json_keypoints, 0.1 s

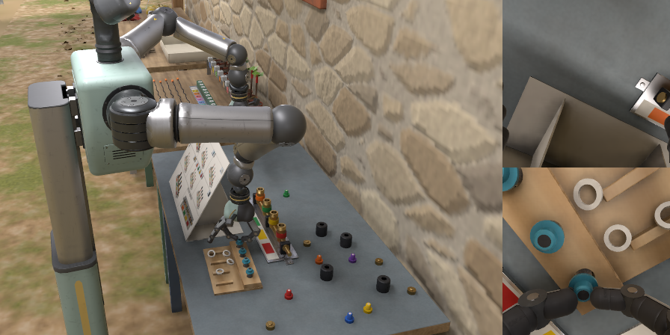R 369 -84 45, -3 1 -100, -82 57 3, 8, tips 0 -16 128, 23 87 141, 0 11 130, -23 87 141. L 519 339 201, 1 0 -100, 33 -94 1, 126, tips 0 76 145, 23 -74 147, 0 -74 147, -23 -74 147. Base. Camera -68 -1409 1006, 30 84 -45, 94 -34 0
{"right": {"points": [372.1, -84.5, 164.9, 380.6, -91.7, 44.5, 357.2, -75.5, 45.3], "thumb": [0.0, -15.7, 128.4], "index": [23.0, 86.5, 140.7], "middle": [0.0, 10.5, 130.0], "ring": [-23.0, 86.5, 140.6]}, "left": {"points": [518.5, 339.6, 321.0, 543.9, 270.4, 201.4, 495.1, 408.1, 200.6], "thumb": [0.0, 75.7, 144.9], "index": [23.0, -74.1, 146.5], "middle": [0.0, -74.1, 146.5], "ring": [-23.0, -74.1, 146.5]}, "base": [0.0, 0.0, 0.000]}

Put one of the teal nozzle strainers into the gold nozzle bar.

{"right": {"points": [373.9, -84.9, 179.2, 378.8, -89.7, 59.0, 362.4, -78.3, 59.5], "thumb": [0.0, -11.4, 125.9], "index": [23.0, 79.5, 144.7], "middle": [0.0, 3.4, 126.4], "ring": [-23.0, 79.5, 144.6]}, "left": {"points": [518.6, 339.5, 320.9, 544.1, 270.3, 201.3, 495.2, 408.0, 200.5]}}
